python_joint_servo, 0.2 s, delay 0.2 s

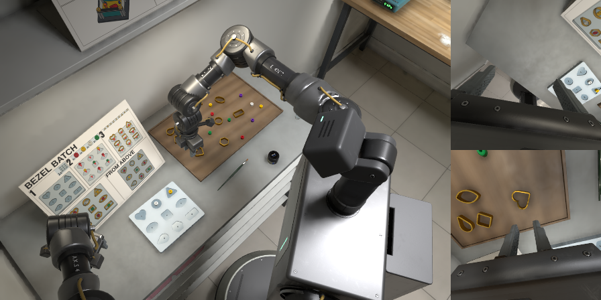R joints 86 40 -116 98 -62 -7 91, 497 -311 70, 0 0 -100, -83 56 0, 27. L joints 100 17 -117 78 -68 14 151, 603 193 191, 0 0 -100, 0 -100 0, 110. Torso joints 866. Base. Camera 223 358 1267, 11 -51 -86, -96 -27 4
right.servo_j([1.499, 0.692, -2.017, 1.709, -1.086, -0.122, 1.593])
right.gripper.move(0.027)
left.servo_j([1.741, 0.305, -2.042, 1.356, -1.192, 0.247, 2.631])
left.gripper.move(0.110)
torso.move(0.866)
base.move(0.000, 0.000, 0.000)

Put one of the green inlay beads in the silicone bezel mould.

right.servo_j([1.518, 0.944, -2.076, 1.702, -1.029, -0.100, 1.333])
